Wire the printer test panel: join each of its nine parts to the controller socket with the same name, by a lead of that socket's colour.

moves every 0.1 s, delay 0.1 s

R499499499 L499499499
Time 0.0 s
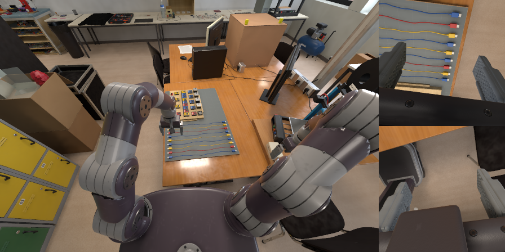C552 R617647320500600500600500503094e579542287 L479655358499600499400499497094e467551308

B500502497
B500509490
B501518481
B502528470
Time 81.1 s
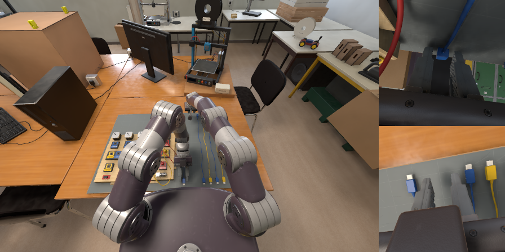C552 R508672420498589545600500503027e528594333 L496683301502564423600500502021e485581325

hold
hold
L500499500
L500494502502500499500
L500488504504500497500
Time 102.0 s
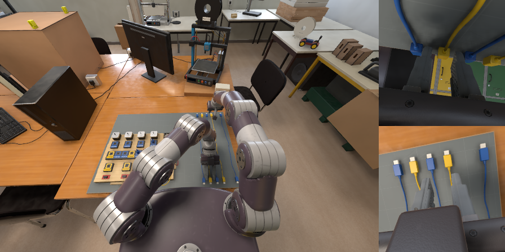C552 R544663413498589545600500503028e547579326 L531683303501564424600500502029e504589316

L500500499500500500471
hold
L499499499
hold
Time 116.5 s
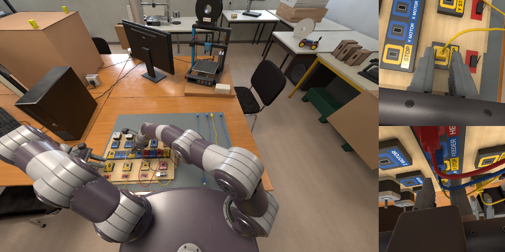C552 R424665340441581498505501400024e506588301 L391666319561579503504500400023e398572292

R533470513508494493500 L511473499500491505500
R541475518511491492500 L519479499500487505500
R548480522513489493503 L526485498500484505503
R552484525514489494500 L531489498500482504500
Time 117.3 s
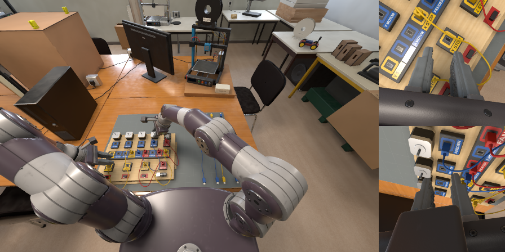C552 R460649359453587514533533411027e525572298 L411655318543587525547502412026e420548281

R553492526513489492500 L531490497499482504500e534480486
R554496526511489490500 L531491497498482504500e535482485
R554499526510489488500 L531491497498482503500e536484484
R554501526511489487500 L532492497498482502500e535486484
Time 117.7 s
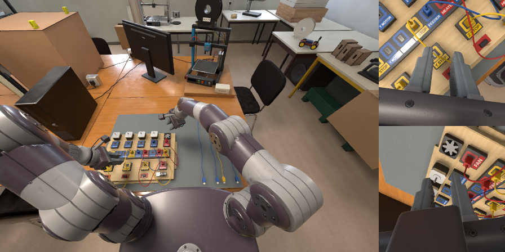C552 R482647370461589522551541424027e532571299 L423651317530590533568504427026e434540275

R554501527511489486500 L534492497497482502500e533487484
R554501527512489487500 L537495497496484502500e530489487
R554502527513489488500 L541499498494487501500
R553502526513489489500 L547502500492490500500
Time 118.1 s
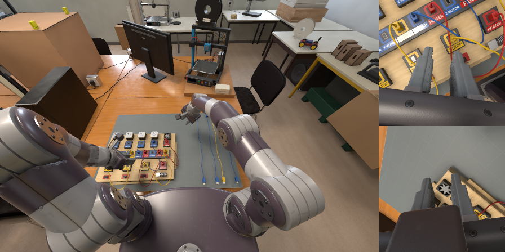C552 R503649381472591532569542441027e538572301 L438651316519593533583503445026e447536270

R553502526512489489500 L551505502491493499500
R554502525510488489500 L554507503491494497500
R555503522508488489500 L556508504491495496500e514502519
R556504519506487488500 L557508503490495496500e518505521
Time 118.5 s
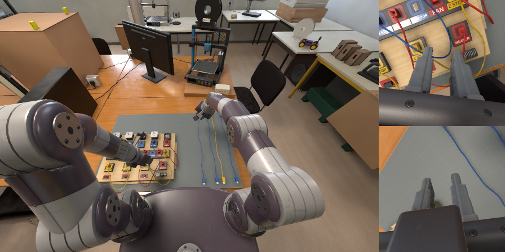C552 R525650391479589540583538459027e545573304 L459654317517596522589495454026e453535275

R557504516503487487500 L557508503490495496500e521505524
R558504515502487486500 L557507503491496496500
R558506514502487486500 L557507504491496496500e526509522
R558506514502486486500 L557506504490496495500
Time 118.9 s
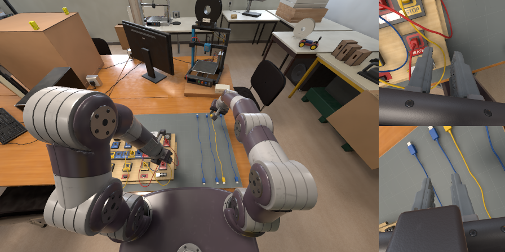C552 R548652398488591540595523478027e552577309 L482658318519598510592486462026e463537285

R558504514503486486500 L557506503490496495500
R554503514504487487500 L557506503490496495500
R548504512504488488500 L556507502490496496500
R537503509503491490500 L554508499490496498500
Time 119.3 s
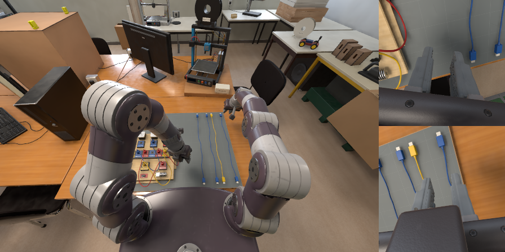C552 R570654403496590543600506497027e560580314 L505660319523597497593477471026e476542293

R525501506502494493500 L551509494490495501500
R514499503502497496500 L548510488489495504500
L546511484488494507500
L543512481488493509500
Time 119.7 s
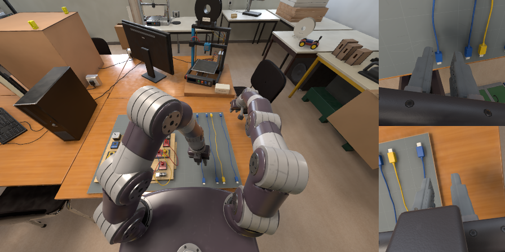C552 R577654405499589545600500503027e562582315 L525665315517597484596480482026e490549297

L543513479487492510500
L541513478486492510500
L539514479485492509500
L533514482486493508500
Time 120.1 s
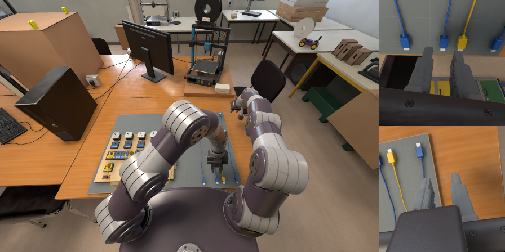C552 R577654405499589545600500502027e562582315 L542670306505595468600494496026e505561298

L525515487488495506500
L515513491491497504500
L507511495494498502500
R499499499 L501506498
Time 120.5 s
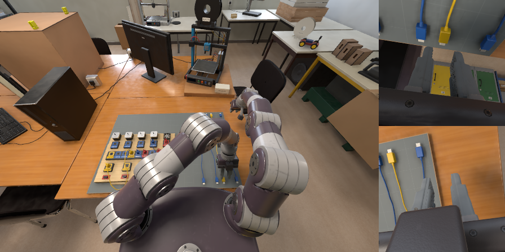C552 R577654405499589545600500502027e562582315 L549675302500590456600501502026e512572300

L499503500
hold
hold
hold
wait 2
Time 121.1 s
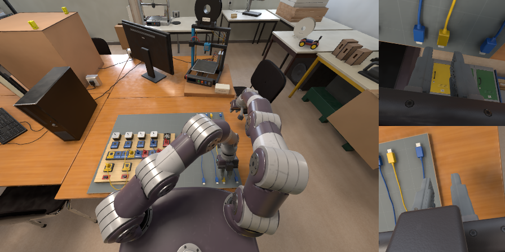C552 R577654405499589545600500502027e562582315 L549676302500589455600501503026e512573301

R498498499 L498499499
R497498499
hold
R499499499 L499500500
hold
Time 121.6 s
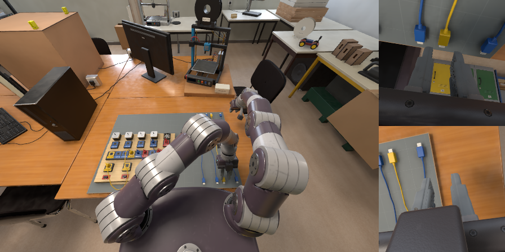C552 R577654405499589545600500503027e562582315 L549676302500589455600501503026e512573301

L499500500499500500500
L499500499498500500500
L499501499495500499500
L499504499492500499500
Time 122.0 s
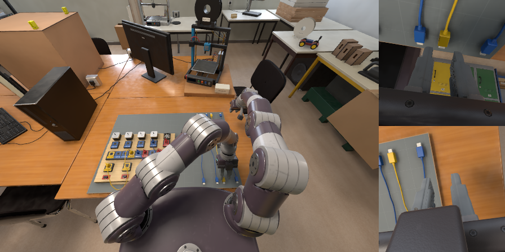C552 R577654405499589545600500502027e562582315 L549677303501588452600501503026e512574302

L499506501488500499500
L499507501485501499500
L499508501484501499500
L499509500485500499500
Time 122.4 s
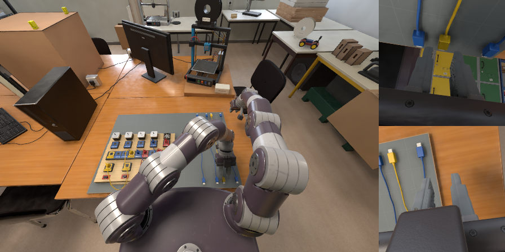C552 R577654405499589545600500502027e562582315 L549680303501576436600500502026e512586309

L499508500487500499500
L499507500490500499500
L498506500493500499500
L499504499496499499500
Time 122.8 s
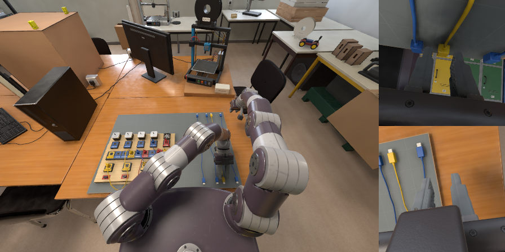C552 R577654405499589545600500502027e562582315 L549683303501566425600500502026e512597313

L499502499497499500500
hold
hold
L500499499501500500473
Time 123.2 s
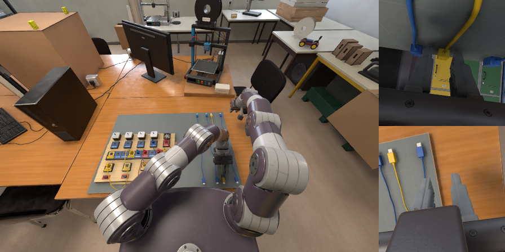C552 R577654405499589545600500502027e562582315 L549684303502564423600500502026e512599314

hold
hold
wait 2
L499496501501500499500
L499491503502500498500
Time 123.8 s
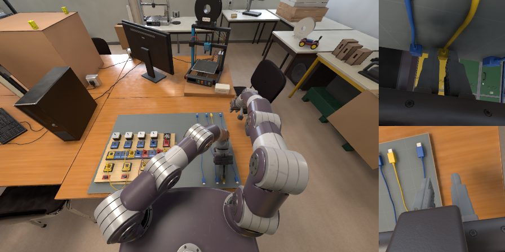C552 R577654405499589545600500503027e562582315 L549684303502564423600500502013e512598314

L498486505504502496500
L495483507507503494500
R497500500 L491482509509506492500
R493502502499499500500 L488482510510508491500
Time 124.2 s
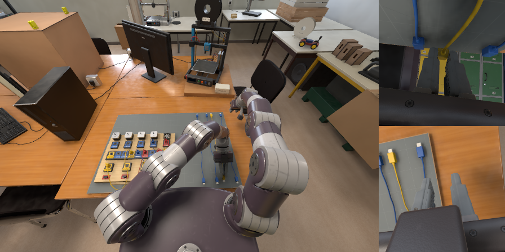C552 R577654405499589545600500502027e562582315 L548678306504570428600493499013e509588313

R486506506 L485486509509511490500
R479510510499500500500 L483490508509512489500
R473513513499500500500 L481493507509513488500
R468515516499500500500 L481494506508513488500
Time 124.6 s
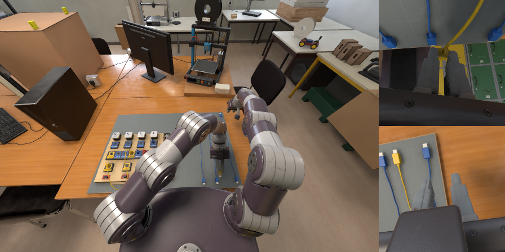C552 R570658409499590543600500503027e559586320 L542674310506577437596479482013e505577312

R465518517498500500500 L481494505507513488500
R465518517 L481494506506513487500
R467519516 L481494506505512487500
R468519516e485517518 L482494505504511488500e492493502
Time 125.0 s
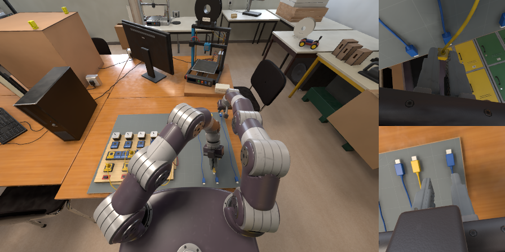C552 R557666416499591541600500503027e552594327 L534671313510582443585464462013e499570312

R474519513e488514515 L484494504503510489500
R480517510503499500500 L485494504502509489500
R488514506504499500500 L487495502502507491500
R494510503504500500500 L490496501501506493500
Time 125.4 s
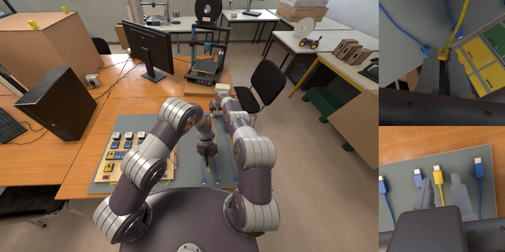C552 R547674421499591542600500504027e548599331 L528669315515582444572452450013e494566313

R498505500503500500500 L494498500500503496500
hold
hold
hold
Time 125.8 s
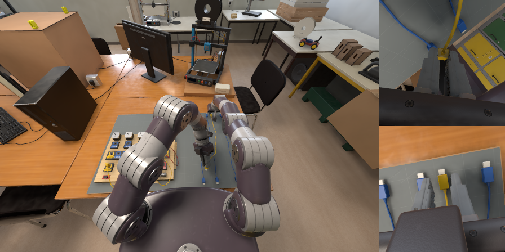C552 R546676422499589545600500504027e548600331 L526669315517581444568449447013e492566313

R500500499502500501500
R499501499504500501500
R499502499508501500500
R499503498512501500500
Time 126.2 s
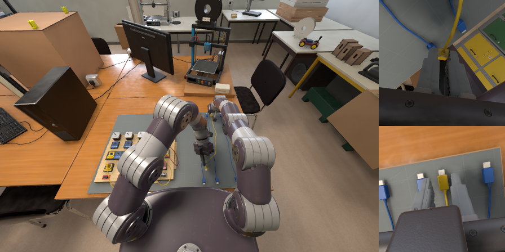C552 R546677422498587548600500504027e548599329 L526669315517581444568449447013e492566313

R500505498514501500500
R500506498516501501500
R499507498515500501500
R500506498514500500500
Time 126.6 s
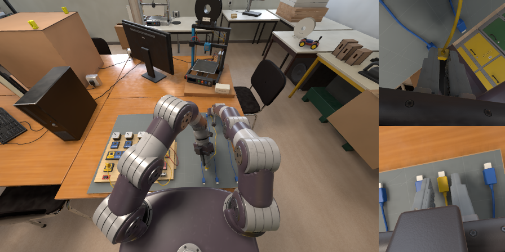C552 R546679422498576565600501502027e548600324 L526669315517581444568449447013e493566313

R500505498511501500500
R499504498508501500500e500507496
R499503499505500500500e500504500
R499501499503500500500e500500503 Le500500500
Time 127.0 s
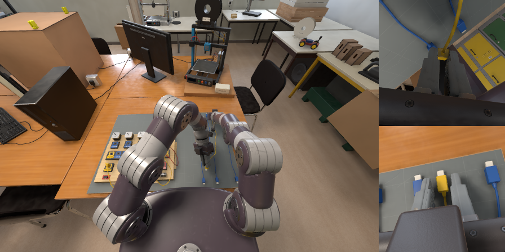C552 R547682421499566575600500501027e548603322 L526669315517581444568449447013e493566314

R499500499e500499503
hold
hold
R500499499500500500473
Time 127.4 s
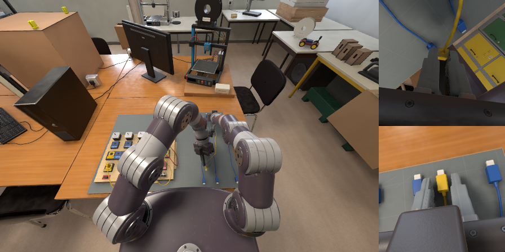C552 R546683421499564577600501501027e548602322 L526669315517581444568449447013e493566313

hold
hold
hold
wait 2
R499493497499500500500 L496495501502501499500
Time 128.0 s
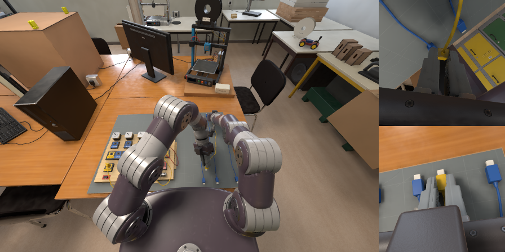C552 R547683421499564577600501501014e548603322 L526669315517581444568449447013e493566314

R498487494497500500500 L492490503504502497500
R495477490494501502500 L485482505506503495500
R491468486492502504500 L480475507508504494500e478478487
R483461483490503507500 L474469509509505492500
